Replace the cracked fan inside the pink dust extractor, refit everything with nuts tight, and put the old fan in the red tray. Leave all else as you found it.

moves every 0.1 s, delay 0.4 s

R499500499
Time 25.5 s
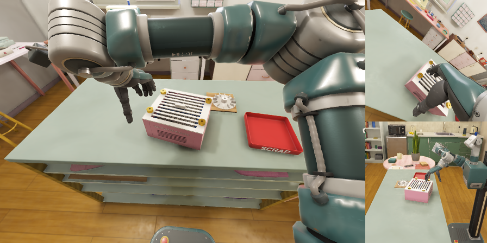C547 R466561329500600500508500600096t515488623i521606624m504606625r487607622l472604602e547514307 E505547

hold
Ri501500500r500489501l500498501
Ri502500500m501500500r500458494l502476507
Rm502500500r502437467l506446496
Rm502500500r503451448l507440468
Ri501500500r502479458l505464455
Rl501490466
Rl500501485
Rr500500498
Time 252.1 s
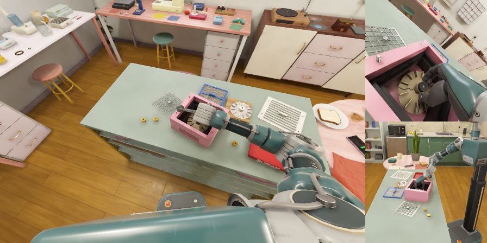C558 R523649351499600500536500593030t515524625i523570626m506570626r490540566l478539560e590601287 E495558

Rt502509498i500498499m500498499r500500499l501500499
Rt502514497i499496498m500497498r500500497l501500497
Rt502515496i499494498m500496498
Rt502513497r500500497l501500497
Rr500500497l501501497
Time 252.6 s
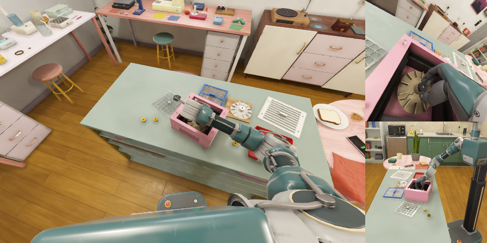C558 R523649351500600500570500572022t514527625i524565626m506564625r490540566l479539560e577608291 E495558

R499499499501488500500r500500497
R498499500501466500500r500500497l500500498
R498499500501449500500r500500497l500500498e545472488
R498499499501444500500
R497499499501444500500
R496499498500444500500i499493498r500501498l500501499
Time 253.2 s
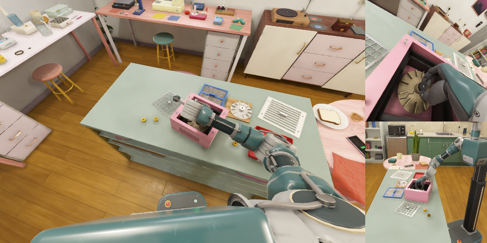C558 R523649350500600500565500576021t514529625i524565625m506563625r490540561l479540555e579607290 E495558

R496499498500447500500e525461501
R495500497501453501500e517456512
R495500496501458501500t503511497m500494498r499502499l500501499e509455518
R496499496500462501500e502462519
R496499497500466500500e496473518
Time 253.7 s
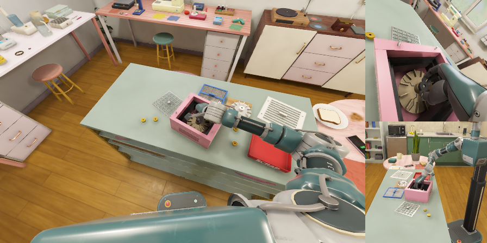C558 R523649351501600499463501593021t514530624i524566626m506564625r490540557l479540552e602587285 E495558

R496500496500468500500e493487514
R497500496500467500500
R497500496499463500500
R496499495499459500500
R496500495499454500500t504513497r500501500
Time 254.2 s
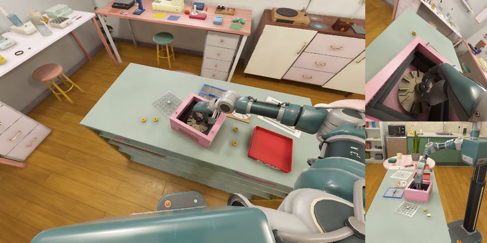C558 R523649351501600500412501547021t513529624i524565625m506564625r490542556l478542551e603570294 E495558

R497500494499448499500e467509527
R497500494499444499500e460505531
R498500494499443499500e457503530
R499499494499443499500m500497499e455501528
R499500494499443499500e455499525
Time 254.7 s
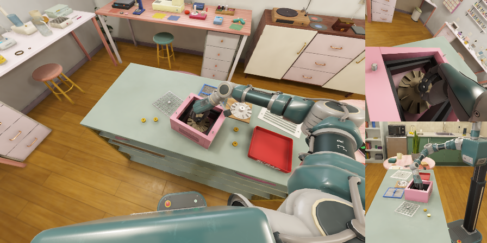C558 R522649351500600501403500475021t514528625i524565625m506563625r490543556l478542551e592574303 E495558

R500500494499442498500e458498520
R501499495500442498500e462495518
R501499496499455498500t501507499i500498500m500499500
R501499496499477498500t499500500i500501500m500501500
R500500496500492498500t499499500
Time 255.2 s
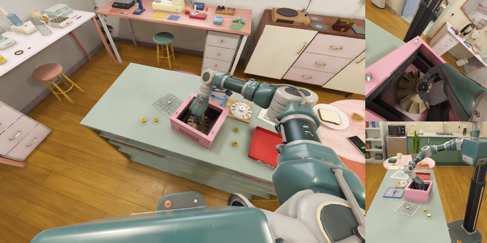C558 R522648350499600501461501408021t515527625i524564625m506562625r490543556l478542551e576574314 E495558

Rt499499500i500502500m500502500
R499500498499511499500t500500499i500503500m500503500
R499500498499534499500t500500499i500503500m500504500
R499500499499550500500t500497499i500505500m500507500r500499502l500499501e526508487
R500500499500556500500t501498499r500498506l501498505
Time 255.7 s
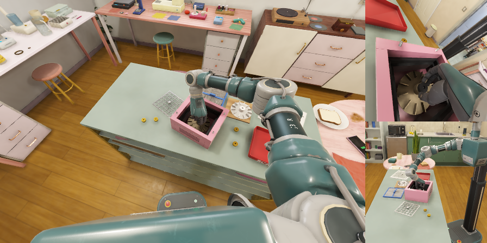C558 R523648350499600501523501403025t515523625i524565625m506563625r490543556l478542551e565572319 E495558

R500500499500557500500t501500499r500499505l500499504e539503480
R499499499500556500500t500501500l500499502
R498499499500556501500r500500502l500500502
R498499499500557501500t500501500r500500502e541497470
R499499499500554501500t500501500r500500502
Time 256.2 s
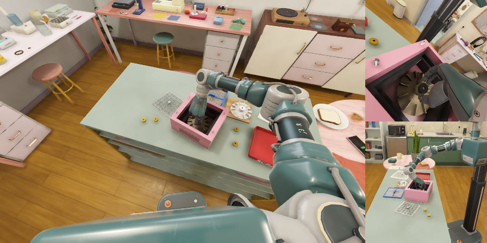C558 R523649350500600500452500412035t515520624i524571625m506570625r490541560l479540554e580575312 E495558

R499498500500548501500r500500502l501500502e527490478
R499499499500543501500e520485485
R499499499500538501500l500500502
R499499499500533501500r500499501
R498499499500530500500e508501490
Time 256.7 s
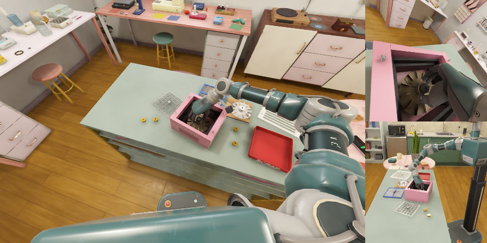C558 R522649350501600500401501484035t515522624i524571625m506571625r490541563l478540557e596573300 E495558

R498499498500530500500r500499501e506516486
R499500498500533500500e505528482
R500500500500537501500e501536481
R500499501500540500500e494539484
R500499501500546500500
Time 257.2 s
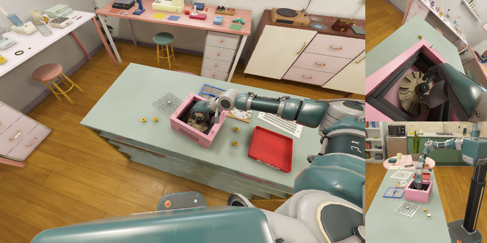C558 R522649351500600500413501550034t515522624i524571625m506571625r490541565l478540559e603569294 E495558

R500499500500553500500
R500499500500557500500
R500500500500557500500t500503500i500497500m500498500
R500500499500556499500t500504500i500496500m500496500e455531517
R499500498499551499500t500504500i500496500
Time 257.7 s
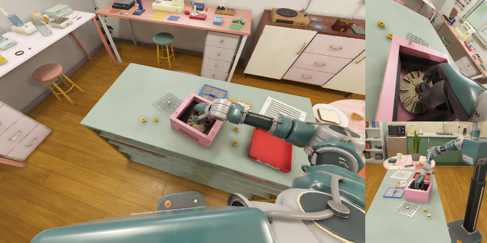C558 R522649351500600499475501597034t515522624i524571625m506571625r490540566l478540559e599590287 E495558

R498499498499532499500t500504500i500496500m500496500
R499500498499512499500t500504500i500496500m500496500
R500500499t500501500i500501500m500496500
Rt500499500m500496500
Rt500501500i500499500m500501500
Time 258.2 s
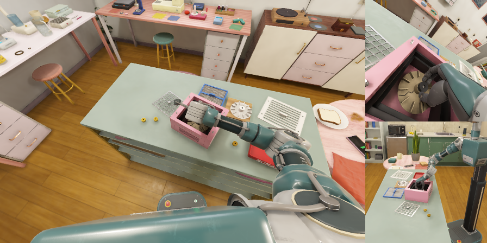C558 R523648351499600501561500579027t515525624i524567625m506568625r490540566l478540559e582603292 E495558

Rt500506499i499496500m500499500
Rt501510498i499494499m500498499r500500497l501500498
Rt501508498i499496499
R498500499t501508498m500497499r500500497l501500497
Ri500496499r500500497
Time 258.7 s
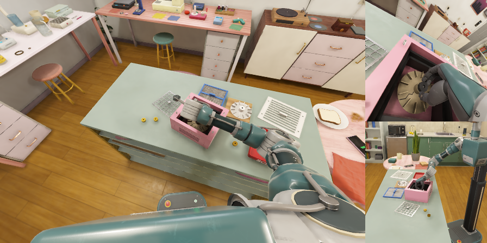C558 R523649351500600500569500572024t515526625i524566625m506564625r490540566l478540559e579605293 E495558

Rr500500497l500500498
Rr500500497l500500498
R498500499i499495499m500496499r500500497l500501498
Rt501509498m500496498l501501498
R498499499500488500500t502510498i499494498m500495498r500501498l500501498
R498499499500468500500r500501498l500501498e530482493
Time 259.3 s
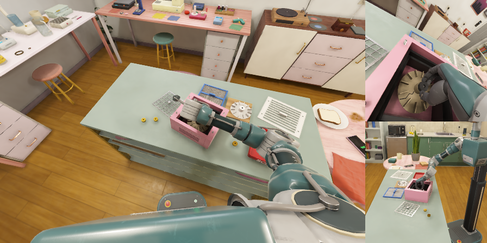C558 R523649351500600500569500572022t515528624i524566626m506564625r490540561l479540555e579605293 E495558

R497499499501454500500
R497499499501450500500r500501499l500501499
R496499499501450500500
R496499498501450500500e532468490
R496499498500452500500r499501499
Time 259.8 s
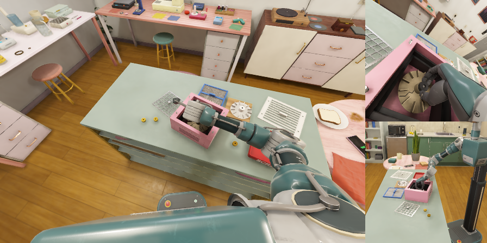C558 R523649351500600499545500589021t515529624i524566625m506564625r490541557l478541552e588599291 E495558

R496500497500455501500
R496500497500457501500e512471504
R496500496500461501500e506474509
R496500497500465501500
R496500497500466500500
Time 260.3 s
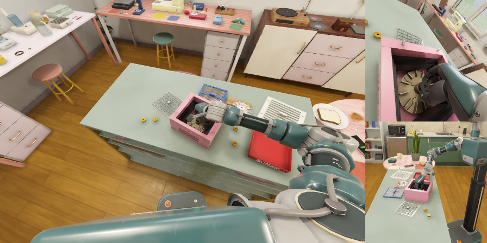C558 R522649351502600500466501594021t514529624i524566625m506564625r490542556l478542551e601586287 E495558

R496500496500466500500t504511497r500501500
R496500496499466500500
R496499496499473501500t502506499i500498500m500498499
R496500496499485501500t499500500i500501500m500501500r500499500
R497500496499494500500t499500500
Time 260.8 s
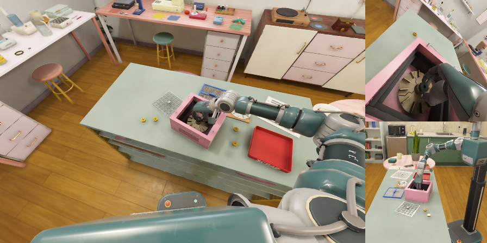C558 R522649351501600501410501544022t514527624i524564625m506564625r490542556l478542551e603575292 E495558

Rt499500500i500503500m500502500
R498500498499507500500t501500500i500503500m500503500
R499501499499521500500t501499500i500503500m500503500
R500501498500532500500t502498499i500504500m500505500r500500503l501498502
R499500498500535500500t502499499m500504500r500499504l500499503e509508484
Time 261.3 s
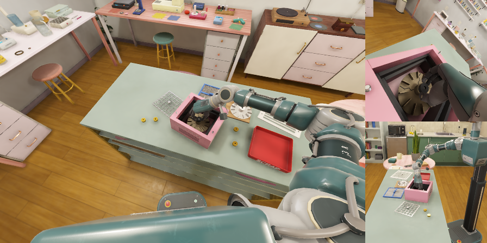C558 R522648350500600500401500513026t513524625i524565625m506565625r490542556l478542551e600576295 E495558

R499499499500536501500r500499507l500498505e504524480
R500500500499538500500t501500500l500499503e499535478
R501499500500542500500r500500504e494536481
R501499501500546500500r500500502l501500502
R500499501500548500500r500500502
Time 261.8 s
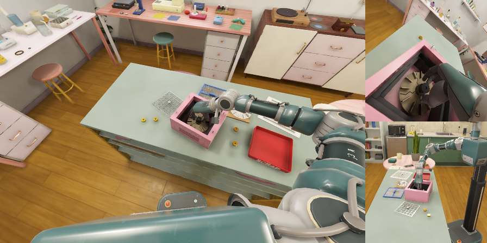C558 R522649350500600500417500556034t514522624i524570625m506570625r490541560l478541554e604580288 E495558

R499499500500550500500
R500499499500550499500l500500502
R500500499500550499500t500502500i500499500m500499500l500499502
R500500499499550499500t500505500i500496500m500496500e456527514
R499500499499548499500
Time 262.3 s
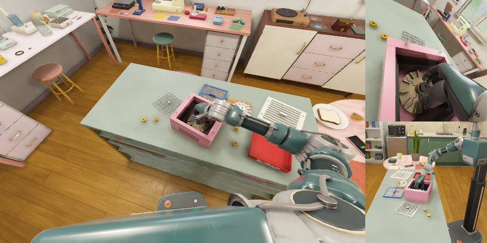C558 R522649351499600499483501599034t515522624i524571625m506571625r490540565l479540558e596598283 E495558

R499499499499532499500t500504500i500496500m500496500
R499500498499514499500t500503500i500497500m500496500
Rt500503500i500501500m500501500
Rt500502500i499500500m500500499
Rt500506498i499497499m500498499r500500498l500501498
